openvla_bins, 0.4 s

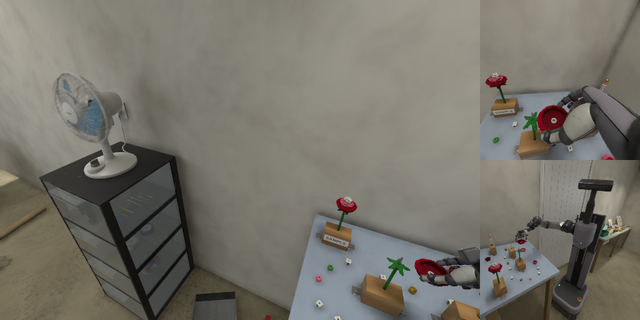R 388 217 427, -32 37 87, 87 -24 42, 35, tips 12 6 105, 12 69 106, 5 38 53, -9 36 47. Base. Camera 1387, 0 -87 -50

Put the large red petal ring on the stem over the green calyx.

114 116 154 131 130 125 64 129 128 128 128 128 128 128 128 128 128 128 128 128 128 128
